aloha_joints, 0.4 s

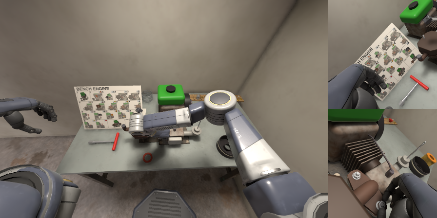R joints -14 84 -107 77 70 -102 156, 425 52 109, 5 7 -100, 47 -88 -4, 5, tips 16 33 106, 18 61 107, 7 43 66, -9 40 59, -22 39 54. L joints 97 69 -33 110 91 -113 -7, 297 437 362, 0 -1 -100, -99 17 0, 35, tips 15 -22 124, 21 -72 126, 4 -72 125, -13 -73 121, -28 -74 110. Torso joints 554. Base. Head 5 47. Camera 112 10 675, 68 5 -73, 8 -100 0
[1.699, 1.201, -0.570, 1.919, 1.586, -1.971, -0.125, 0.37, 0.015, -0.022, 0.124, 0.021, -0.072, 0.126, 0.004, -0.072, 0.125, -0.013, -0.073, 0.121, -0.028, -0.074, 0.110, -0.241, 1.473, -1.869, 1.340, 1.221, -1.778, 2.724, 0.05, 0.016, 0.033, 0.106, 0.018, 0.061, 0.107, 0.007, 0.043, 0.066, -0.009, 0.040, 0.059, -0.022, 0.039, 0.054, 0.554, 0.000, 0.000, 0.000, 0.081, 0.821]

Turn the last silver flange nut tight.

[1.701, 1.196, -0.573, 1.921, 1.582, -1.969, -0.128, 0.37, 0.015, -0.021, 0.125, 0.021, -0.072, 0.126, 0.004, -0.072, 0.125, -0.013, -0.073, 0.121, -0.029, -0.074, 0.109, -0.094, 1.575, -2.025, 1.660, 0.962, -1.460, 2.306, 0.00, 0.017, 0.037, 0.104, 0.018, 0.058, 0.106, 0.007, 0.044, 0.072, -0.010, 0.041, 0.064, -0.021, 0.039, 0.058, 0.556, 0.000, 0.000, 0.000, 0.080, 0.821]
